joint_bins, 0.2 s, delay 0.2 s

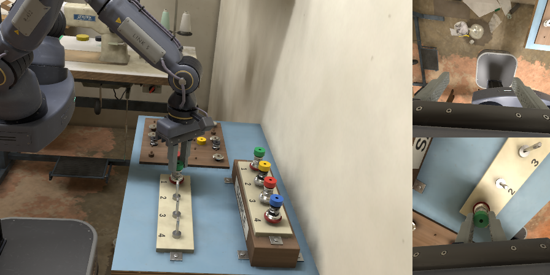R joints 13 35 -10 87 -17 53 41, 496 -383 916, 0 0 -100, -79 -62 0, 24. L joints -21 1 -4 105 -19 80 21, 356 206 1124, 0 0 -100, 0 -100 0, 110. Torso joints 531. Base. Camera 429 -1270 1451, 13 88 -46, 99 -9 11

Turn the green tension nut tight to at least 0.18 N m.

124 128 122 128 132 127 149 42 128 128 128 128 128 128 128 255 128 128 128 128
